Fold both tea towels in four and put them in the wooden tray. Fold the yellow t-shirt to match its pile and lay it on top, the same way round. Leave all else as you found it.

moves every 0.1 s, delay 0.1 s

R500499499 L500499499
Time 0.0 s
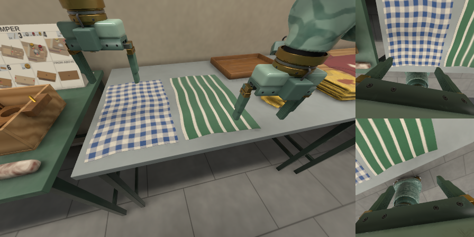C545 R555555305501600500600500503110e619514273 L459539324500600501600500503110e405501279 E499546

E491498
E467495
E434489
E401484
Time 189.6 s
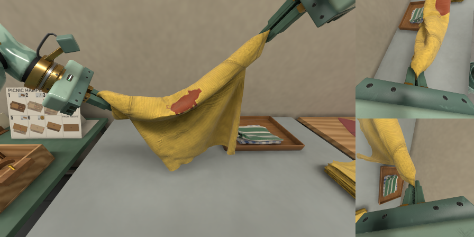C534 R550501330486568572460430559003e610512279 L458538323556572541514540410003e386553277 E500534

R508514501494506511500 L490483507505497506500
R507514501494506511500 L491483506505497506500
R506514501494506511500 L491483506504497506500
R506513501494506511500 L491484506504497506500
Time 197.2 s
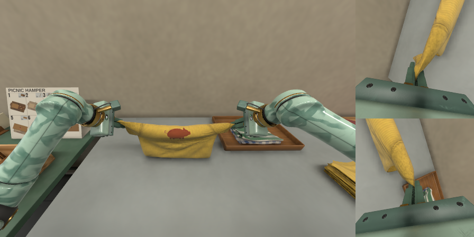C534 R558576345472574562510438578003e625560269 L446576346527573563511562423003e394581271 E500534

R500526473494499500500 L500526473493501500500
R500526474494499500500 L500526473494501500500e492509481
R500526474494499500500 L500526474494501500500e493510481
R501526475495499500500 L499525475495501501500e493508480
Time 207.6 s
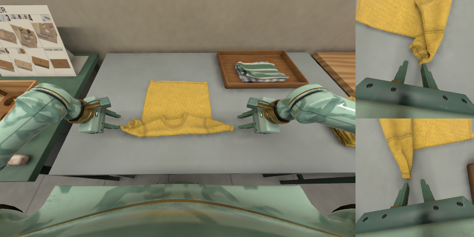C560 R564603306476594522503478597030e636549253 L441602306524594523504522403035e376570250 E500560

R491481504487499492500 L508482503487501509500
R487483505488499491500 L512484506487501508500
R486488505491500493500 L512488507490501506500
R487492503494500495500 L511491505494500504500
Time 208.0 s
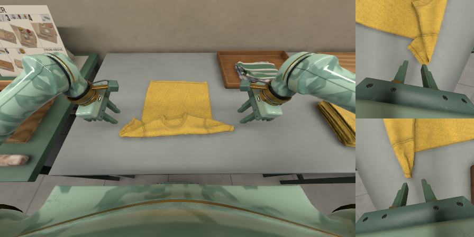C560 R561596307486599506500494600035e630551266 L444595308514599506501506400035e380565265 E500560

R493496501 L507495501498500502500
R498499500499500500500 L502498500
L500500499500500500500
R500500499500500500500
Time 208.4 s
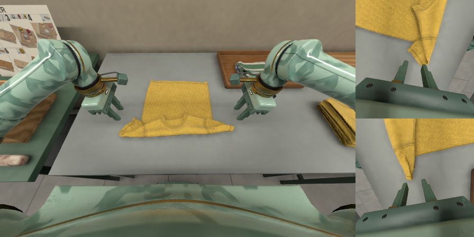C560 R558594308490599500500500600035e626550273 L447593309510600500501500400035e383562272 E500560

B499500500
L500499500 B490500500
R500499499 B475500501
B462500501
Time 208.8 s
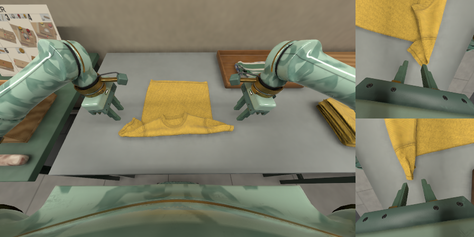C560 R558594308490600500500500600035e626550272 L447593309510600500501500400035e383561271 E500560

B456501501
B459501500
B471500500
B488500500
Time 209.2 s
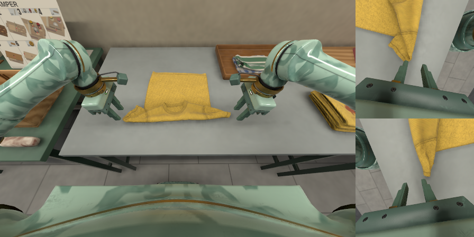C560 R558593309490600500500500600035e626550274 L447593309510599500501500400035e383562273 E500560

hold
hold
hold
hold
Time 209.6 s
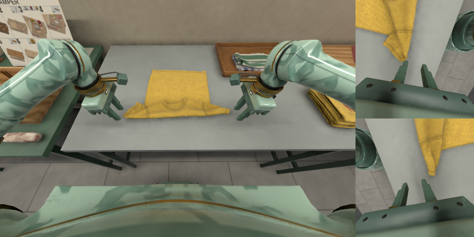C560 R558594308490600500500500600035e626550273 L447593309510599500501500400035e383562272 E500560

hold
hold
hold
hold
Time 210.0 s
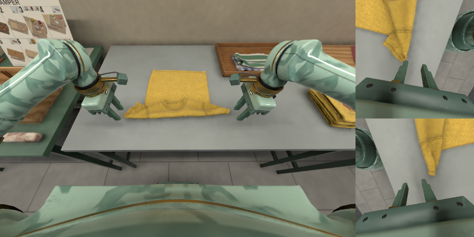C560 R558594308490600500500500600035e626550273 L447593309510600500501500400035e383562272 E500560

R492500507500501499500 L508500505500498501500
R482501516500503499497 L517501512500496502497
R474502524500504498500 L524502519500494502500
R469503528500505497500 L528503522500492502500
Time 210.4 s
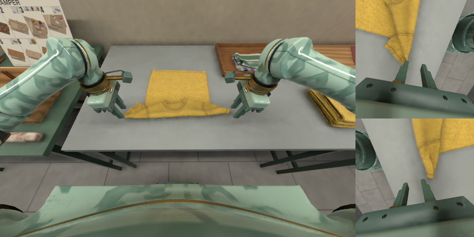C560 R554594312491600500502500600032e622551278 L450593312508600500504500400032e386562277 E500560

R467504528500506497500 L529505522500491502500
R467506526501506497496 L529507521500492503497
R468507524501506498500 L528508520500492503500e532505520
R469508522501506498500 L527509519500491502500
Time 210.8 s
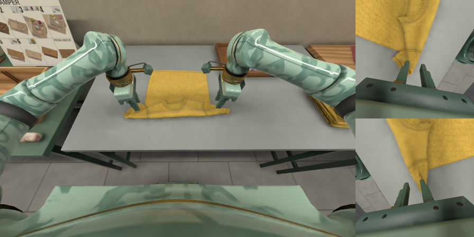C560 R538597325496600500511501599028e603552295 L464596323504600500517499402029e403562291 E500560

R469510520501505497500 L526511518500491502500
R469512517500505497500 L525513517501492502500
R470517515501506499500 L523517516501491501500
R472522513501507500497e469517506 L522521514500489500497
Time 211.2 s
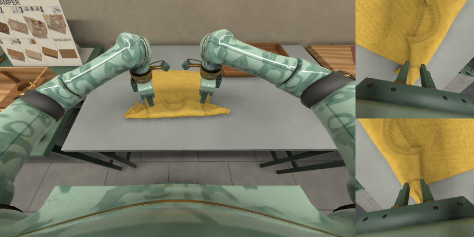C560 R525602333501600499519501598028e587554301 L476602331500600500530500405029e416565296 E500560

R479520509501505500500 L516519509500491500500
R486515505501503501500 L510514506501494500500
R493507502 L505507502
hold
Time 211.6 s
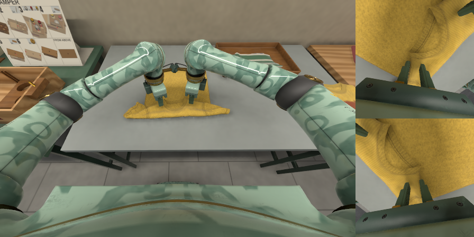C560 R517609337500600500526500597025e580558302 L481608335500600500541500409026e421568296 E500560

hold
hold
hold
hold
R500503499 L500502499
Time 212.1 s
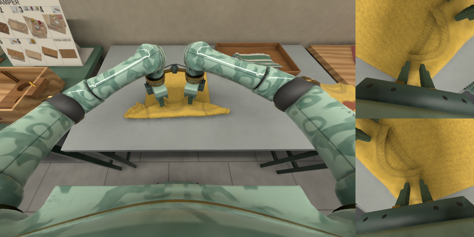C560 R516610337500600500526500597025e580559302 L482609335500600500541500409026e422569296 E500560

R499506499 L500506499
R499510500 L501510498e503510495
R499511500 L502511497
R499509499 L501509497
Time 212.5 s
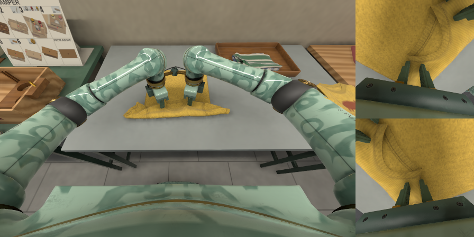C560 R516614337500600500526500597025e579562301 L482613334500600500541500409026e423572295 E500560

R500506499 L500506498
R500503500
hold
hold
R500502500500501499494 L500501499500500500494
